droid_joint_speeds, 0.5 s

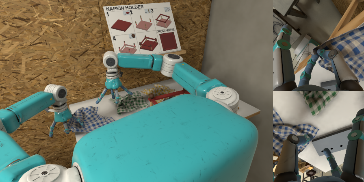R joints 95 34 -66 81 95 -98 -106, 498 -75 141, 0 1 -100, -99 13 1, 38, tips 0 -26 123, 93 0 112, 0 26 123, -92 0 112. L joints 83 45 -72 83 -90 88 49, 529 183 39, -1 0 -100, 99 -11 -1, 0, tips 0 6 123, 76 0 122, 0 -7 123, -75 0 122. Torso joints 376. Base. Camera -210 213 603, 75 -45 -49, -53 -85 -4

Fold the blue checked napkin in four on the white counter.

[0.00, -0.02, -0.01, -0.03, -0.01, 0.00, -0.04, 0.69, 0.000, 0.000, 0.000, 0.003, 0.000, -0.003, 0.000, 0.000, 0.000, 0.003, 0.000, 0.002, 0.00, 0.01, 0.00, 0.01, 0.00, 0.00, 0.00, 1.00, 0.000, 0.000, 0.000, 0.000, 0.000, 0.000, 0.000, 0.000, 0.000, 0.000, 0.000, 0.000, 0.000, 0.000, 0.000, 0.000]
